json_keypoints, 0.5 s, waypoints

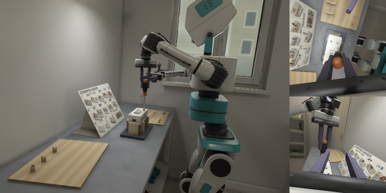R 453 -226 329, 30 95 -6, 95 -30 1, 55. L 421 -75 299, -2 -3 -100, -94 -35 3, 29. Base. Camera 167 1175 486, 19 -96 -20, -98 -21 6
{"right": {"points": [416.3, -339.7, 336.4, 416.8, -214.2, 329.1, 488.3, -236.9, 329.6]}, "left": {"points": [423.4, -72.0, 418.8, 398.0, -83.6, 299.6, 443.7, -66.6, 298.1]}, "base": [0.0, 0.0, 0.000]}

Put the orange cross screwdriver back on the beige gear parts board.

{"right": {"points": [419.0, -321.3, 335.4, 419.6, -195.7, 328.1, 491.1, -218.4, 328.6]}, "left": {"points": [424.8, -69.2, 434.8, 414.5, -77.3, 315.1, 432.9, -68.4, 314.7]}}
